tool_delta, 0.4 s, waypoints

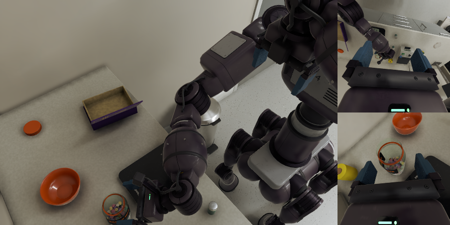R -114 737 255, -90 44 5, 5 -1 100, 94. L 234 399 416, 0 100 0, 61 0 -79, 94. Camera 841, 0 79 61, 100 0 0

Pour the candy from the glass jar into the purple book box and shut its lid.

R487499544500500500500 L500500500
